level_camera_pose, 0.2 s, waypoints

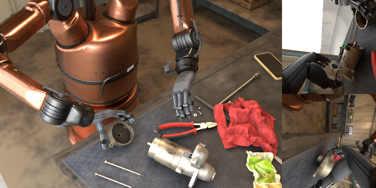R -68 715 572, 54 77 -33, 59 -7 81, 81, tips 13 -21 98, 18 98 99, 3 99 100, -11 102 95. L 133 615 571, 30 79 -54, 50 35 79, 58, tips 12 -4 104, 17 -75 105, 4 -75 105, -10 -75 102. Camera 750, 0 69 72, 100 0 0
R483679393554577467559493581081t500500500i500500500m500500500r500500500 L533654393530579446550535579058t500500500i500500500m500500500r500500500

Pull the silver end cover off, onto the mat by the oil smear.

Rt500501500r500498501 L533654393530579446550535579059
